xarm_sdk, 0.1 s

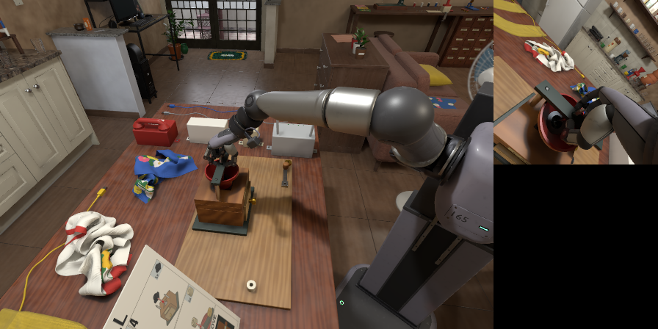R 384 -530 1044, 8 5 -100, 59 -81 1, 11, tips 14 22 91, 15 53 92, 5 38 52, -8 36 47. Base. Camera 713 -104 1501, -54 -54 -65, -70 72 -1
arm.set_servo_cartesian([383.9, -529.9, 1043.6, 179.6, -5.5, 36.1])
arm.set_gripper_position(111)
arm.move_thumb(14.1, 22.5, 90.8)
arm.move_index(15.0, 52.8, 91.8)
arm.move_middle(5.2, 38.4, 52.4)
arm.move_ring(-8.5, 36.4, 46.9)
base.move(0.0, 0.0, 0.0)

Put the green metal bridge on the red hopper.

arm.set_servo_cartesian([383.3, -530.3, 1034.6, 179.6, -5.5, 36.1])
arm.set_gripper_position(0)
arm.move_thumb(13.8, 24.5, 89.3)
arm.move_index(16.0, 46.8, 88.9)
arm.move_middle(5.2, 38.4, 52.3)
arm.move_ring(-8.5, 36.5, 46.9)
